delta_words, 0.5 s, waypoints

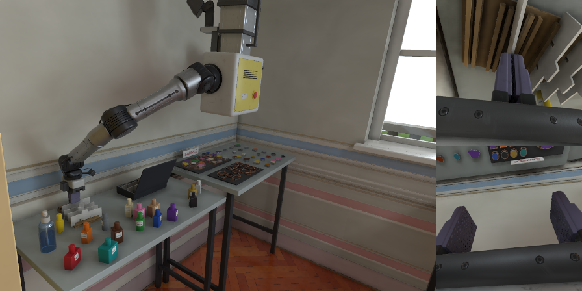R -9 34 1771, 0 100 0, -52 0 -86, 94. L -586 581 1084, 0 100 0, 82 0 -57, 2. Base. Camera 1476, 2 26 97, 100 -7 0

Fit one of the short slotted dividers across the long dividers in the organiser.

R right 0 L right 9 up 57 away 11 cw 7 close 2 B500500500
